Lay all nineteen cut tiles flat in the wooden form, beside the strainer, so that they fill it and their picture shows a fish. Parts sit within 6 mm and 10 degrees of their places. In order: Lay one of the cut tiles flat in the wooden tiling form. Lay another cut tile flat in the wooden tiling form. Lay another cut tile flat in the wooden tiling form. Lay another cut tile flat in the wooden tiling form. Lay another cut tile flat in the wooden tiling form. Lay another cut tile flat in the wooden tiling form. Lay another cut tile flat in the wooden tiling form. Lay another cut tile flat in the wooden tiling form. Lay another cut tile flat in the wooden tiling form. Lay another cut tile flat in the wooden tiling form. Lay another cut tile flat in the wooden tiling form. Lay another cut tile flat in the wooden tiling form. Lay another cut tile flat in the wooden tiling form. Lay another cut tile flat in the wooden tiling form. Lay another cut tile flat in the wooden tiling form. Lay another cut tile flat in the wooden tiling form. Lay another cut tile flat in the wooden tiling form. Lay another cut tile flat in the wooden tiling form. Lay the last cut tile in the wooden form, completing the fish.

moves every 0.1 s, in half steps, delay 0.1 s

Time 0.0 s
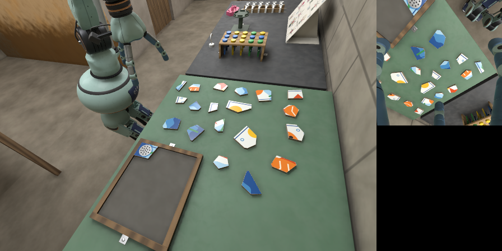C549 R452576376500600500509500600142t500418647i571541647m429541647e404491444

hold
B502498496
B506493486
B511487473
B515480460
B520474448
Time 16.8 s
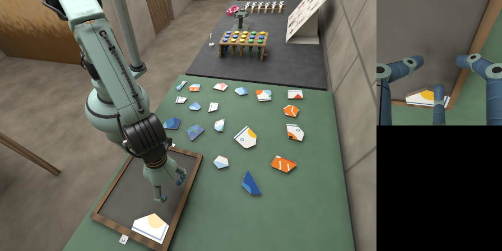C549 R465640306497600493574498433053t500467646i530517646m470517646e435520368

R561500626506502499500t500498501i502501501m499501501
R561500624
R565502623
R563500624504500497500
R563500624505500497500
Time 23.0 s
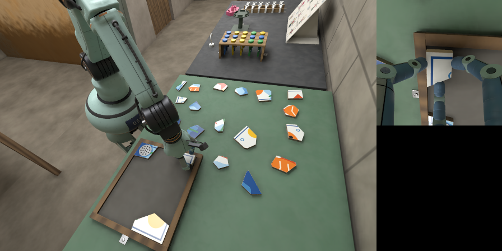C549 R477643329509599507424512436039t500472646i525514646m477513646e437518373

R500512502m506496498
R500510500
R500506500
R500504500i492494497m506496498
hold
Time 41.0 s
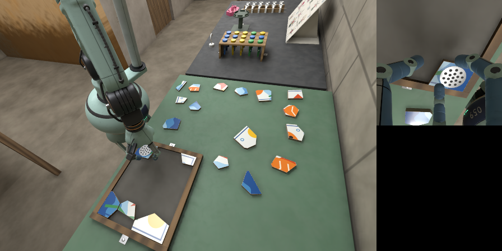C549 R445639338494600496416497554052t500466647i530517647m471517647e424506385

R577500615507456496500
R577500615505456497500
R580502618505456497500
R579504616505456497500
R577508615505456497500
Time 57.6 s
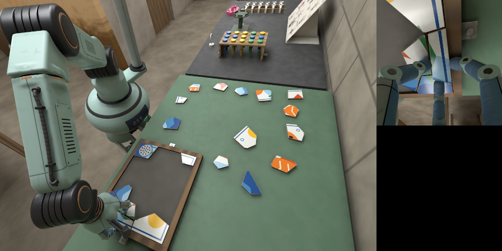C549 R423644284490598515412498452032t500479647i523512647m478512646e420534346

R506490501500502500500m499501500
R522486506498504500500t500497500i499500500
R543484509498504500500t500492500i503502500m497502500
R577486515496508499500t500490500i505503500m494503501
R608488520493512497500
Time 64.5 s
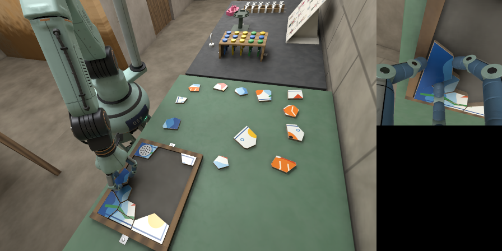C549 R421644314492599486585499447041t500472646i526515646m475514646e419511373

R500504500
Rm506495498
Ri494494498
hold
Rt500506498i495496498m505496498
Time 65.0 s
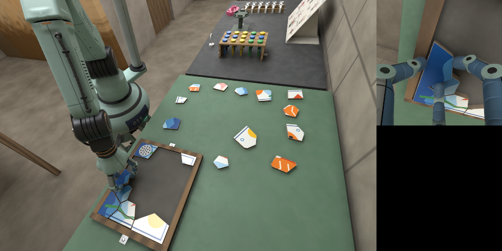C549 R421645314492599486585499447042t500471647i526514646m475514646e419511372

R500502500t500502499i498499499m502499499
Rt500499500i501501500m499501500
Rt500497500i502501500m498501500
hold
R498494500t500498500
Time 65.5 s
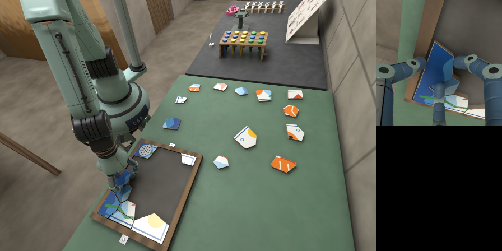C549 R421645314492599486585500447045t500470646i527516647m474515646e420511372

R498486500i500499500
R500480500t500499500i499500500
R504478501502498500500t500493500i505503500m495504500
R522480506502492500500t500482500i515509500m484510500
R544484513502484502500t500482500i516509500m484510500
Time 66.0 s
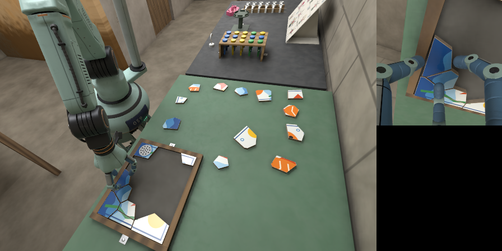C549 R422641315492599486585500448052t500465646i529517647m471516646e419510374

R576488523505474503500i512507500m488507500
R603494532507464503500
R618498537507458503500
R627500539508456500500
R629500540508456500500
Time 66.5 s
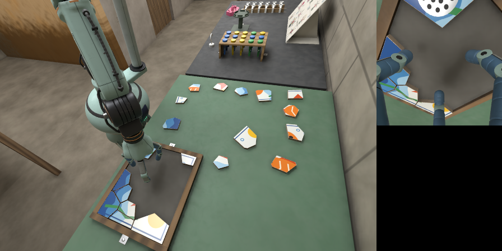C549 R447638322493599489597504476084t500450646i543525647m457525646e425509379

R629502540508454500500
R631502540508454500500
R631502540508454498500
R629502540508454498500
R629502540506454499500
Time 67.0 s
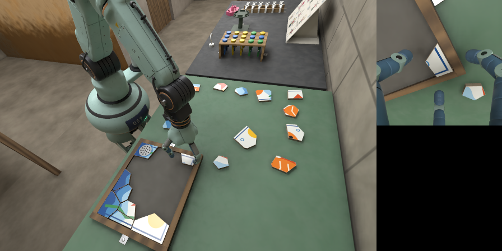C549 R482639333495600493598506519084t500450646i543525647m457525646e439515380

R631502540506454499500
R629504540507454496500
R629512540507454496500
R624518537505454497500
R611522534504460497500
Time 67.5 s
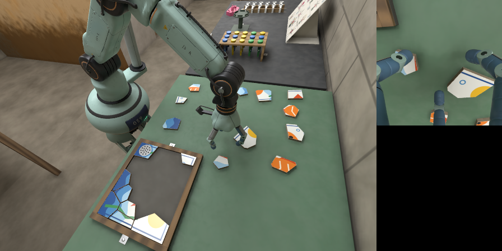C549 R517640344498600497581503559084t500449646i543525647m457525646e455526381

R594524529504466497500
R561520520504478497500
R533514510501488496500
hold
R502502500
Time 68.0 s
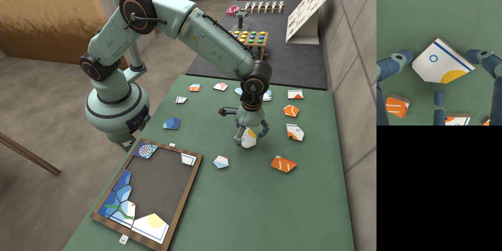C549 R536645350500600499565501576084t500449646i543525647m457525646e467539382

hold
hold
R500506500
R500512500502500500500
R500520500
R500524500
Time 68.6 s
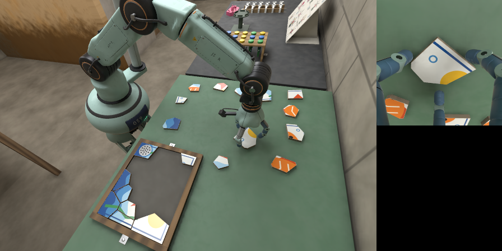C549 R535646350500600500565500576084t500449646i543525647m457525646e468540382

R500518500
R500510500t500505500i496498500m504497500
hold
Rt500505500m504497500
Rt500505500i496498500m500500501
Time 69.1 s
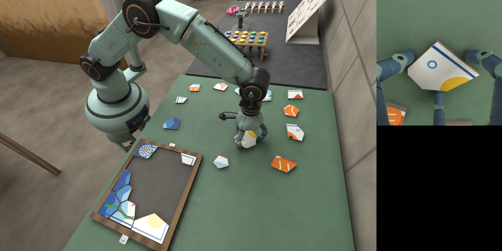C549 R535650350500600500565500576080t500453646i543524647m459523646e469542381

Rt500505500i496498500m500501500
Rt500499500i496498500
Rt500498500i496498500
R500504500i496497500
hold
Ri496498500
Ri496498500
hold
Rt500502500i498499500m502498500
Rt500505499i493496499m507496499
Rt500509498i489494498m511493498
Rt500509499i488493498m512493498
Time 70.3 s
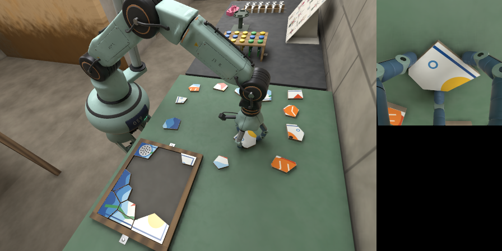C549 R535650350500600501565499576073t500457646i538522646m460523646e469542381

R500500498
R500490498
R497478496500504500500
R486468491500514500500i489495498
R471464479498528500500
R451466461498550500500
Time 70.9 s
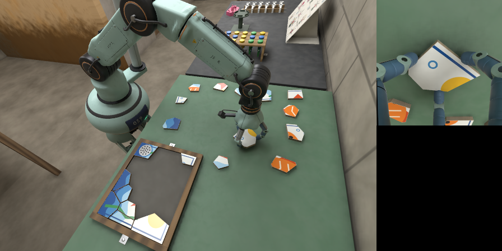C549 R534646349500600501569500573072t500457646i538521646m461522646e467539381

R434472448500568498500
R422482439500580498500
R417490438500584498500
R417494438500584498500
R417498436502586498500
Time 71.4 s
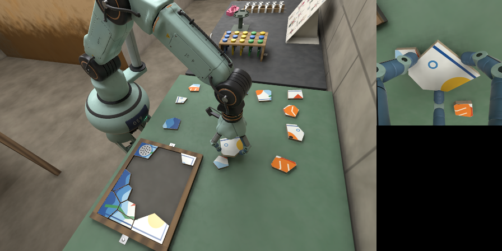C549 R516640335502600499599499517072t500457646i538521646m461522646e456529377

R417500436502586498500
R417500436500584498500
R415498436500586498500
R415500436501586496500
R417500438501584496500
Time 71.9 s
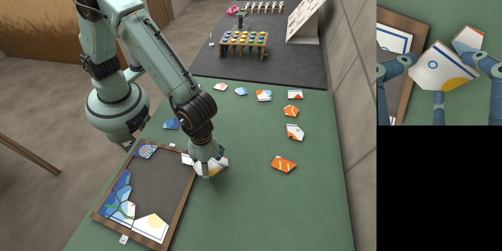C549 R493640317503600498579496439072t500457646i538521646m461522646e445525371

R417500438502584498500
R417502436501586496500
R417506438501584496500
R427508444501574496500
R439508453501562496500
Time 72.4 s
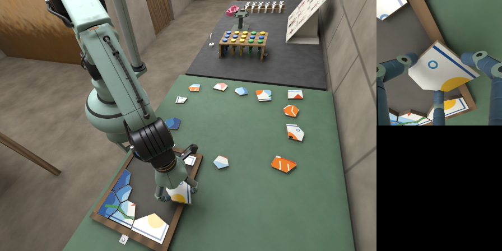C549 R470641300505600496510496401072t500457646i538521646m461522646e435524363

R459508470502542498500
R479506486500522500500
R493502495
hold
hold
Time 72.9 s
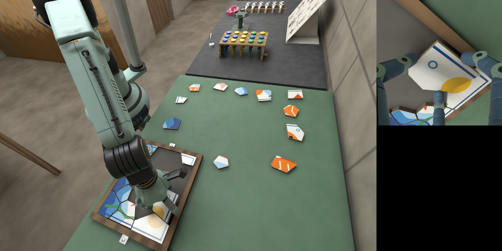C549 R461643293505600495476497403072t500457646i538521646m461522646e432526359

R502502500t500507499i489496499m511495499
R504506499t500506499i490497499m510496499
R502510500
R500514502t500505499i491496499m509496499
R500514502
R500508500
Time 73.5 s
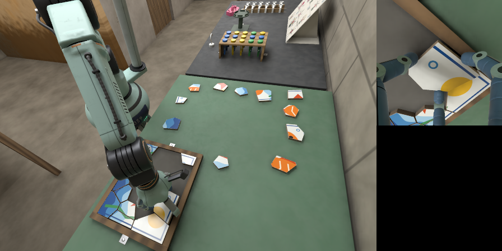C549 R461645293505600495476496403072t500457646i537522647m460523646e432527358

R500502500
R500500500
Ri492496498
hold
R500500500t500503499i494497499m507497499
R500502500t500501500i498499500m502499500
Rt500499500i501501500m499501500
Rt500497500i503502500m497502500
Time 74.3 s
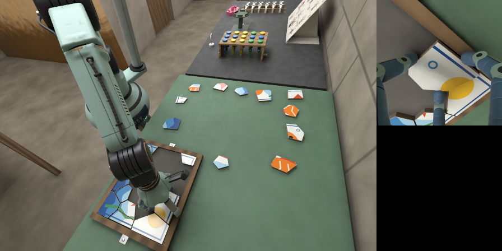C549 R461646293505600495476496403073t500457646i538522646m460523647e433528358

R500500500t500495500i505503500m496503500
R502492500
R504482501t500496500m499500500
R521476504500502498500t500498500m501499500
R544476507497504496500t500506500i495497500m505497500
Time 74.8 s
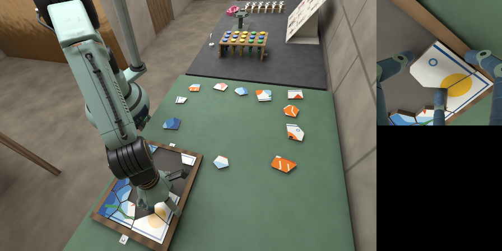C549 R462644293506600495476496403083t500451646i542525647m456525647e432527358

R580476512493504495500t500512500i490494500m511494500
R610478518489506494500t500512500i490494500
R627486520488508492500t500512500i490494500m511494500
R633492521488508490500t500511500i490494500m511494500
R633498521488508490500t500501500i498499500m502499500
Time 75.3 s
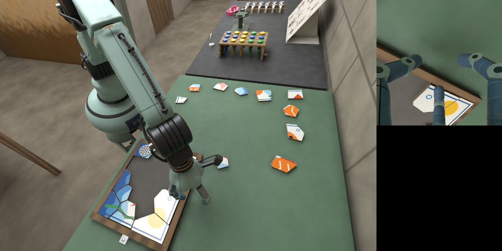C549 R489638297510598486470490405056t500465647i531518647m468518647e440527364

R633500521487510488500t500505499i493496498m507496498
R636500523487510488500t500501500i499499500m501499500
R634500523487508488500t500506499i494497499m506497499
R633502521489508488500t500502501i498499501m502499501
R636504523489508488500t500502499i497498499m503498499
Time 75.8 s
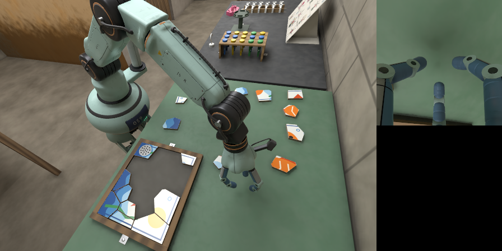C549 R526638302517595474461482410042t500472646i525514646m475515646e455536368

R635508521487508488500t500499500i501500500m499500500
R631512520487506488500t500500501i500500501m501500500
R616516519489506488500t500500501m500500501
R599516516490506490500i500500501
R565514509
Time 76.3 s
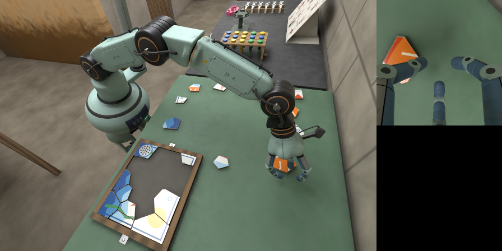C549 R561641307524590463452478415040t500472647i524514647m476514646e472558372

R533510503495502497500
R512504500497500496500
hold
hold
hold
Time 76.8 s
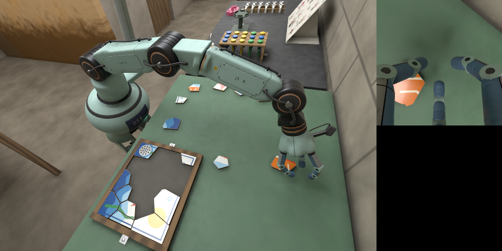C549 R567642308525588461451477416040t500472647i524514647m476514647e477569374

R500500500
hold
R500504500
R502512500
R502520500
R502522500
R500520500
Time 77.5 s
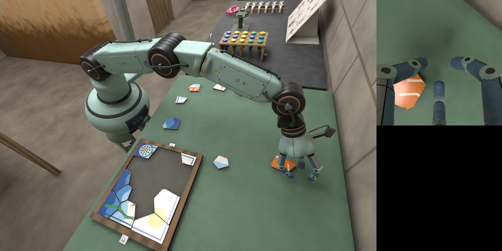C549 R568645308525588461451477416040t500472647i524514647m476514647e478570374

R500514500
R497510505
R492506512502500502500
R483500528507500503500
R471500547509500506500
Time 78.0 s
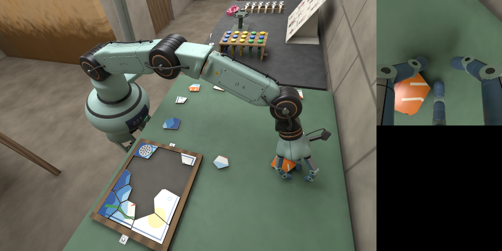C549 R567648309525589461451477416040t500472647i524514647m476514647e478570374

R460500562512500508500
R459500566512500508500
R464500554510500508500
R477500536508500507500
R489494517
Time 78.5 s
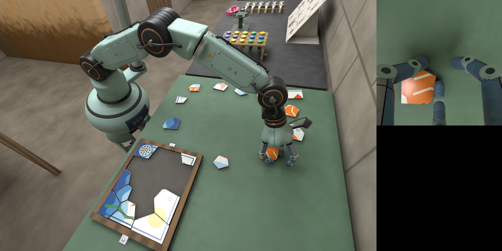C549 R557648324520593469452482414040t500472647i524514647m476514647e474554379

R497484507
R497476505505502503500
R491472508511502506500
R484478513519502510500t500488500i510506500m490506500
R473492520526502515500t500485500i512507500m488507500
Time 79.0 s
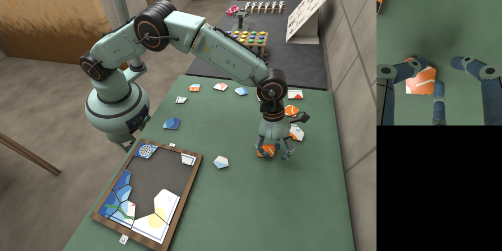C549 R555644328517595474452485413040t500472647i524514647m476514647e473550379

R470502525528502519500
R472506524528502519500
R480506521524500515500
R486506511514500509500m499501500
R493504506
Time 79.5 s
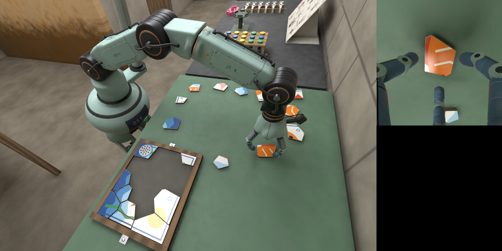C549 R548643335502600497452498412067t500458647i536521647m464521647e474556376

R498502502502500502500
R500500500
hold
hold
R500502498500494500500
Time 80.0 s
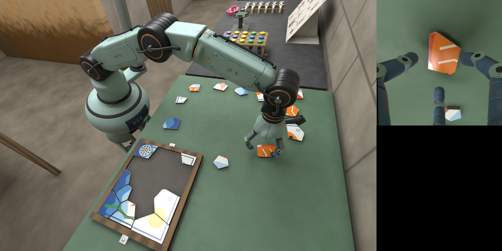C549 R547644335500600500452500412068t500458647i536521647m464521647e474557375

R501504496500484500500
R503504493500470500500
R505504493500460500500
R504506491500456500500
R506506491500458500500
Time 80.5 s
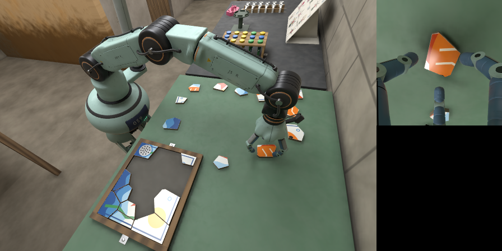C549 R548645334500600500471500404068t500458647i536521647m464521647e474559375

R505504493500468500500
R503506495500478500500
R502516498500488500500
R500524500
R500522500
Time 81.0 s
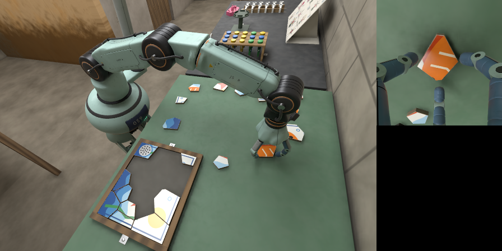C549 R549647332500600500498500400068t500458647i536521647m464521647e475563374

R500514500t500505500i495497500m504497500
hold
Rt500505500
Rt500506500i495497500m505497500
Rt500501500i498499500m505497500
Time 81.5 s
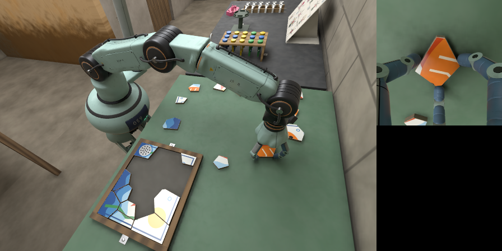C549 R548650332500600500498500400061t500462647i533519647m466519647e476564373

Rm505497500
Rt500503499i497498499m502499499
Rt500508498i492496498m506497498
Rt500511497i488493496m510495497
Rt500511497i487492496m511493496
hold
R500490500m511493497
R496478499500504500500
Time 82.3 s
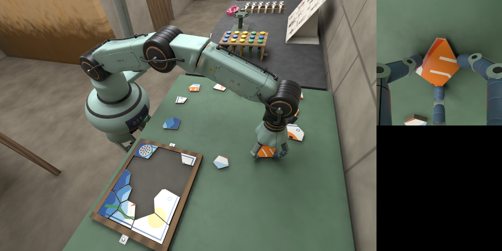C549 R548650332500600500498500400055t500465646i531519646m470518646e476564374

R477468497500514498500
R454468493500526500500
R419468486500546500500
R390474480500566500500
R371480478502576500500
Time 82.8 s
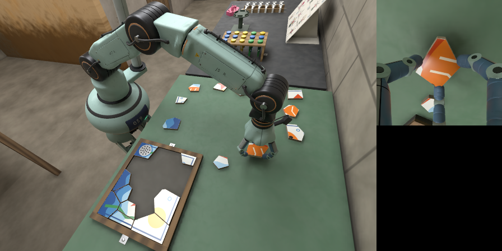C549 R535642330501600500470500404055t500465646i531519646m470518646e469549373

R364488477502580502500
R362496476502580502500
R362500476500580502500
R363500478500582502500
R364502477502580502500
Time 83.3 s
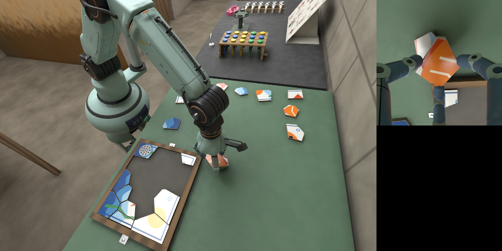C549 R498640324501600500413501451055t500465646i531519646m470518646e449527373

R362504476502580502500
R364508475500580502500
R379510478501572504500
R401510484501558504500
R436508489500538502500
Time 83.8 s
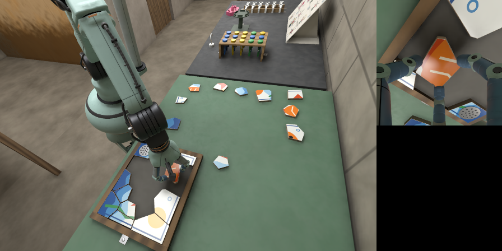C549 R463642318501600500402501521055t500465646i531519646m470518646e434517371

R466506493500520502500
Ri489491497
hold
R500500500
R500500500500500500500
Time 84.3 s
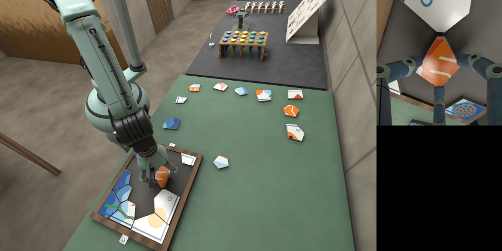C549 R456643317500600500406500534055t500465646i532518647m470518646e431517370

hold
hold
R504502499500502500500t500509498i489493497m509493497
R506504499i490493497m508494497
R504510499t500508498
R500516500m508494498
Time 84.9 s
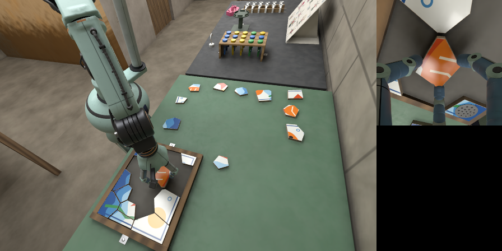C549 R457644317500600500407500536056t500464647i532518647m470517646e431517370

R500514500
R500508500
Ri491494497m508495498
Rt500508498
hold
